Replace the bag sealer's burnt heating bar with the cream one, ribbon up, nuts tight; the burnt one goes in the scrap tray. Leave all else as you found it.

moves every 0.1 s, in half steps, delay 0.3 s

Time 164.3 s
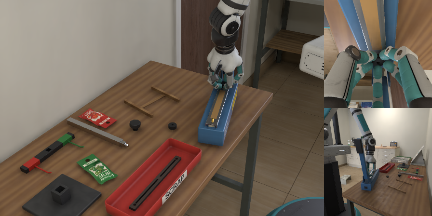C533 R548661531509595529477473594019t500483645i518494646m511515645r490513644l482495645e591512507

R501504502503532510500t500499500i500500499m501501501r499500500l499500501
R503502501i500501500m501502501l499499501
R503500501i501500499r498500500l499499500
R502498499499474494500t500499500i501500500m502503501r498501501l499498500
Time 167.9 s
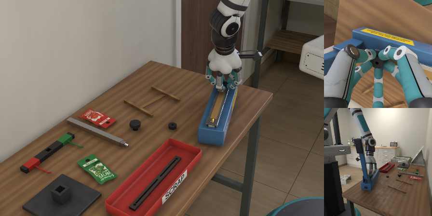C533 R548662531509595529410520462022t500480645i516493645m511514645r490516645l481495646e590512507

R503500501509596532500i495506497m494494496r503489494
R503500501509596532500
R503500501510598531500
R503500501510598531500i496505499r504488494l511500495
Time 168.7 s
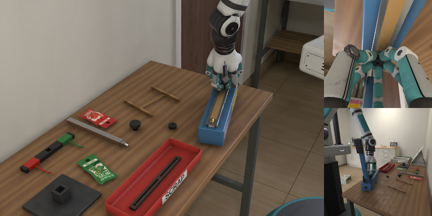C533 R548661531509595530455477587021t500482644i517495645m511516646r489514645l482495645e590512507

R503504501509592529500t500503499i494503497m497494497r502495498l508500497
R503504501505560518500t500501500i498501499m500499500r501498499l503500499
R503504501502522508500t500500499i500500499m501502501r499500500l499500500
R503502501499504503500t500499499i500500499l499499500
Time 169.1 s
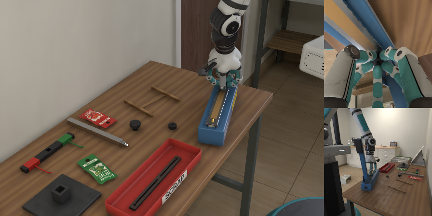C533 R548661531508595530530469590017t500482645i517495646m508514644r490513644l483495644e591512506

R502500499497496499500i500500499m501503500r498500500l499499500
R502498499496462489500t500499500i501500499m502503500r497500500l498499500
R501496497494424478500t500497501i503499500m503504501r496502501l497498500
R503494496492406473500l497499500
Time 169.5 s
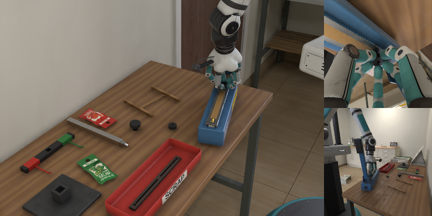C533 R548661531509595529548470583019t500481644i519494646m509514644r491514644l482495645e591512506

R503496498491402471500t500497501i504499501m503503501r498504501l497499501
R503498501492402470500t500497501i503499500m503502501r498504501l497499501
R503498501492402470500t500497501i503499500m503502501r498504501l497499501
R502498499491404468500t500497501r498503501l497499501
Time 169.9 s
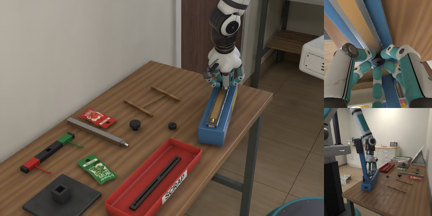C533 R547660531508595529492471595026t500479645i521494646m511518645r487515644l479494645e591511506

R503498501491404468500t500498501i501499501r499502501
R503498501491402471500r499502501
R503498501491402471500
R502498499492402470500
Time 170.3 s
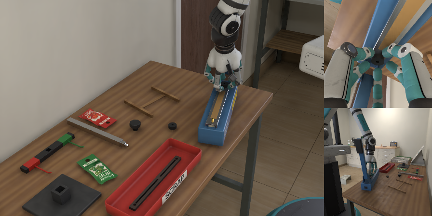C533 R548660531509595530425487564033t500475646i524493646m514520646r485519645l476493646e591511506

R502498499492404470500
R502498499492404470500
R503498501492402470500
R503498501491402468500
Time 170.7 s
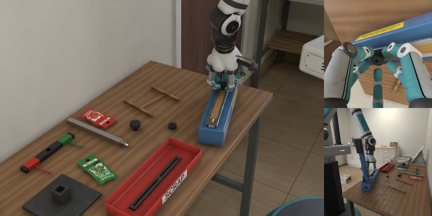C533 R547660531508595530401510496035t500474646i524492647m514520646r485521646l476492646e591511506

R503498501490402469500i499500500
R503504501491402471500t500504500i495502499m498497500r502497500l504501500
R504508503492400470500i495502499
R505508504493424476500t500505500i495502500m498497500r503497500l504501500
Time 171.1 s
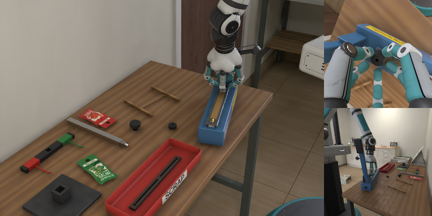C533 R548660531509595530427526437035t500474646i524492647m514520646r485521646l476492646e591511506

R504504503497466490500t500504500i496501500m498497500r503497500l504501500
R503500501501518506500m498497500r503497500l504501500
R502498499506566519500t500502499i497501498m498498499r501499499l503501499
R502498499508592527500t500505497i493503496m496495496r503495497l507502496
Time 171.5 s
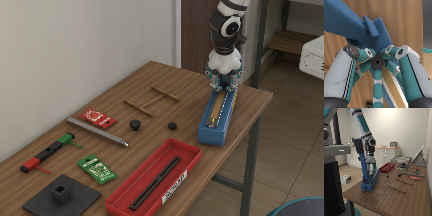C533 R548662531509595529491530405027t500479646i520494646m513518646r487517646l479493646e590512507

R502498499510598531500t500507496i490504494m494492494r505493495l510502494
R503498501509598532500t500508496l511502494
R502498499509596532500
R502498499509596532500t500506497
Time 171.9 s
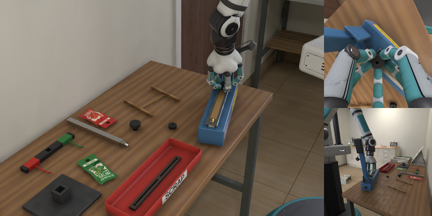C533 R548662532509595529443529423023t500480646i518494646m512516645r489515645l481494646e590512507

R502498499509598532500i493502497l512501494
R502498499509598532500i494502498m495495497l511501494
R502498499509598529500t500504498i497501499m496497498r503495497l509500495
R503498501509598529500i496502499m495496497r504493496l511500494
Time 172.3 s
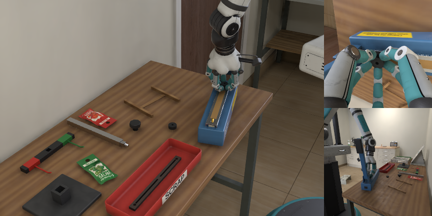C533 R548662531509595529402514484022t500481646i517495644m511515645r489515645l480495646e590512507

R503500501509598532500t500505498i495502498m494494496r505492495l511501494
R503500501510598534500i494502498m493494496r506491495
R503500501510596531500i493502497r506492495l510503495
R503502501509596529500m493494495r505493495
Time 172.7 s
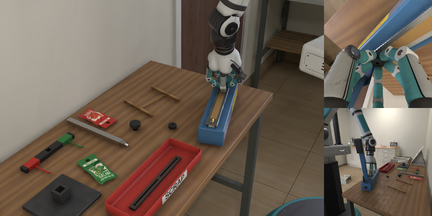C533 R548662531510595529412494547022t500482645i517495644m511515645r489516646l481494645e590512507

R503502501509598532500m492493495r504494496
R501502502509598532500
R503502501509598532500i492502496m492493494r502496498
R503502501508586527500t500502499i494502498m495495497r501498499l506501498
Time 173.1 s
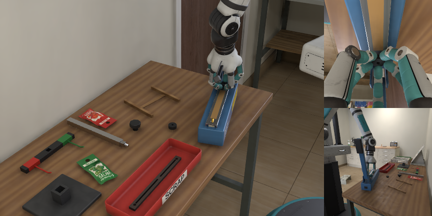C533 R548661531509595530479473594020t500483645i517495645m512516646r491514644l482495645e590512507

R503502501504548516500t500501500i499501499m500499500r500499500l501500500
Rt500499500i500500499m503502502r499500500l499499500
R503500501i500500499r498500500l499499500
R502498499498488497500i500500499m503503501r498501500l498499500
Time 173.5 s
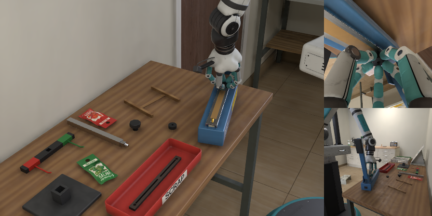C533 R548661531509595530542469586017t500483645i518495646m509514644r492514643l483495644e591512506

R502496499496452484500t500499500i501500500m503503501
R501494497492418474500t500497500i503499500m504505501r498503500l497499500
R501496497491404471500r499502500
R503496498491402471500t500496500i503499500r498502501l497499500
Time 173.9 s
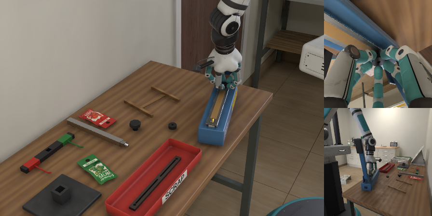C533 R548661531509595529545470584020t500482645i519495646m510515645r491514643l481495645e591512506

R503498501492402470500t500496501i503499501r497503503l497499502
R503498501492402470500i502499501m501501501r496504503l497499502
R503498501491402471500t500497501
R503498501491402471500t500498501i501499500l499499500
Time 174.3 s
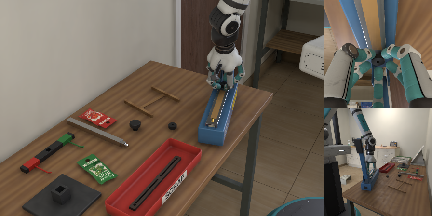C533 R547660531509595529467475591028t500478645i522494646m514520646r489516643l478494645e591511506

R503498501492404470500i501499500m500501500r499502501l499499500
R502498499491404468500
R502498499491402468500
R502498499492402470500r499500500
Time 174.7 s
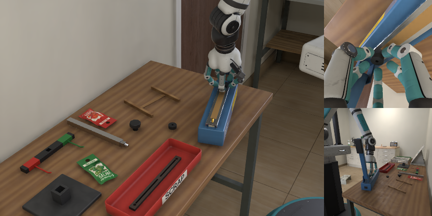C533 R547660531508595529411494544034t500474646i524493646m515521647r486520646l476493646e591511506

R504498500492402470500
R503498501491402471500
R502500499491404471500
R502500499492404470500t500502500i499500500m499498500r501499500l501500500
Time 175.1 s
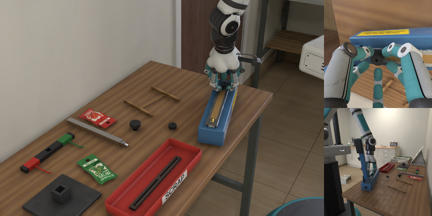C533 R547660531509595530405517473036t500474647i524492646m515521647r485521647l475492646e591511506

R504504503491400468500t500505500i496501500m497496500r503496500l504501500
R505508504492402470500t500505500
R505508504494436481500t500505500i496501500m497496500r503496500l504502500
R503502501i496502500m498497500r503497500l504502500
